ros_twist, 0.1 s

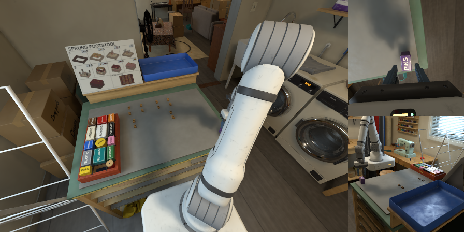R 382 -313 101, 1 -1 -100, -11 -99 1, 47. Base. Camera -1 126 715, 65 -20 -73, -30 -95 0

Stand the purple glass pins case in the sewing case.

twist: {linear: {x: 0.004, y: -0.001, z: -0.067}, angular: {x: 0.00, y: 0.00, z: -0.04}}
gripper: {position: 0.047}
cmd_vel: {linear: {x: 0.000, y: 0.000}, angular: {z: 0.00}}
